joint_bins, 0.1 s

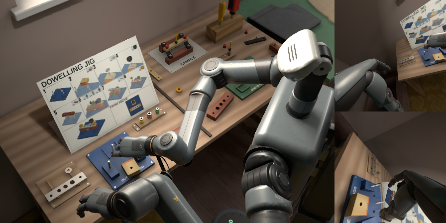R joints 70 13 -85 98 8 -91 63, 524 161 118, 48 -31 -82, 80 54 26, 41, tips 17 7 124, 27 86 125, 6 44 75, -13 41 66. L joints -52 75 69 136 88 -71 23, 394 436 280, 0 0 -100, -100 0 0, 96, tips 17 13 122, 29 -106 123, 6 -107 125, -18 -107 121. Torso joints 656. Base. Camera 55 770 1226, 29 -58 -76, -89 -46 1

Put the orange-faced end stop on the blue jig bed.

133 126 121 130 129 130 116 111 128 128 128 128 128 128 128 128 128 128 128 128 128 128 128 128 128 128 128 255 128 128 128 128 128 128 128 128 128 128 128 128 128 128 128 128
